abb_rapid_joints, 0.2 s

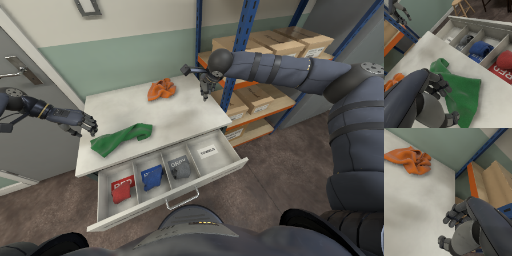R joints 97 35 -94 101 -119 75 -109, 598 -105 982, 0 0 -100, 100 1 0, 24, tips 15 27 124, 21 66 125, 4 67 125, -13 67 121, -28 68 110. L joints 103 71 -118 77 136 -73 -92, 487 427 897, 0 0 -100, -9 100 0, 38, tips 15 -20 124, 21 -74 125, 4 -73 125, -12 -74 122, -28 -76 109. Torso joints 649. Base. Head -5 52. Camera 125 -6 1353, 61 -5 -79, -9 -100 0
T_ROB_R: MoveAbsJ [96.7,34.8,-93.9,101.2,-119.0,74.7,-109.2], vmax, fine, tool0;
T_ROB_R: g_MoveTo 24.4;
T_ROB_R: Set_thumb [15.3,27.0,124.2];
T_ROB_R: Set_index [21.0,66.1,125.3];
T_ROB_R: Set_middle [4.0,66.5,125.2];
T_ROB_R: Set_ring [-12.7,66.9,121.3];
T_ROB_R: Set_little [-27.6,68.3,109.5];
T_ROB_L: MoveAbsJ [102.6,71.2,-118.0,76.8,136.3,-73.4,-91.9], vmax, fine, tool0;
T_ROB_L: g_MoveTo 38.4;
T_ROB_L: Set_thumb [15.0,-20.1,124.3];
T_ROB_L: Set_index [21.1,-73.9,124.9];
T_ROB_L: Set_middle [4.1,-73.1,125.0];
T_ROB_L: Set_ring [-12.4,-74.0,121.9];
T_ROB_L: Set_little [-27.8,-75.6,109.1];
Set_torso [648.7];
Set_base [0.0,0.0,0.0];
Set_head [-5.0,52.0];

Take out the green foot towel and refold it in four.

T_ROB_R: MoveAbsJ [96.8,34.8,-93.9,101.2,-119.0,74.8,-109.2], vmax, fine, tool0;
T_ROB_R: g_MoveTo 24.2;
T_ROB_R: Set_index [21.0,66.0,125.3];
T_ROB_R: Set_middle [4.0,66.4,125.1];
T_ROB_R: Set_ring [-12.7,67.0,121.3];
T_ROB_R: Set_little [-27.9,67.7,109.4];
T_ROB_L: MoveAbsJ [103.7,74.0,-117.7,80.5,134.6,-68.3,-84.5], vmax, fine, tool0;
T_ROB_L: g_MoveTo 38.1;
T_ROB_L: Set_thumb [14.9,-20.3,124.3];
T_ROB_L: Set_index [21.1,-73.8,124.9];
T_ROB_L: Set_middle [4.1,-72.9,124.9];
T_ROB_L: Set_ring [-12.1,-73.5,122.1];
Set_base [-0.1,0.0,0.0];
Set_head [-4.9,52.0];
